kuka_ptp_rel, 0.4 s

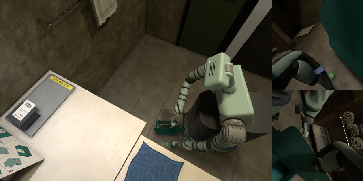R joints 47 23 -69 82 22 -32 -9, 412 40 305, 34 1 -94, 0 100 1, 0, tips 12 34 104, 17 43 105, 4 44 104. L joints 23 4 -16 34 25 15 2, 351 157 140, 2 -28 -96, -99 -16 2, 10, tips 13 -27 105, 16 -48 105, 4 -49 105. Torso joints 17. Base. Camera 651 501 1757, 6 -49 -87, -100 -9 -2

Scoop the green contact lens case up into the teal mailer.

L: PTP_REL {A1 -1.00, A2 1.72, A3 -0.87, A4 2.17, A5 0.40, A6 -1.20, A7 1.57}
L: GRIP(0.0)
